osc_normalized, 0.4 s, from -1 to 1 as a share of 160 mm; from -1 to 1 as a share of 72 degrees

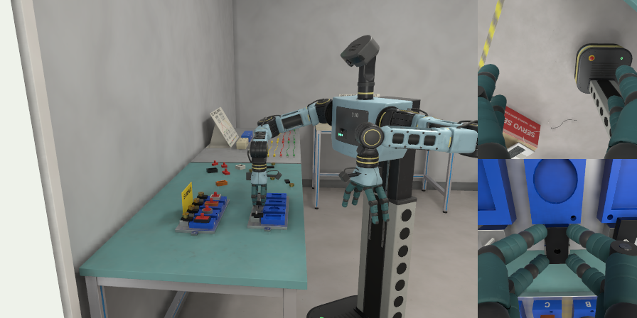R 472 -113 64, 1 0 -100, 51 86 1, 18, tips 19 -17 130, 19 17 130, -19 17 131, -19 -17 130. L 373 400 199, 0 0 -100, 0 -100 0, 112, tips 19 66 131, 19 -66 131, -19 -66 131, -19 66 131. Base. Camera 1077 1201 621, -36 -90 -25, -93 37 -3

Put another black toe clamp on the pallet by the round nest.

[-0.001, 0.002, -0.072, 0.000, 0.000, 0.000, 0.94, 0.000, 0.000, 0.000, 0.000, 0.000, 0.000, 0.000, 0.000, 0.000, 0.000, 0.000, 0.000, 0.000, 0.000, 0.000, 0.000, 0.000, 0.000, -1.00, 0.000, 0.000, 0.000, 0.000, 0.000, 0.000, 0.000, 0.000, 0.000, 0.000, 0.000, 0.000, 0.000, 0.000, 0.000]
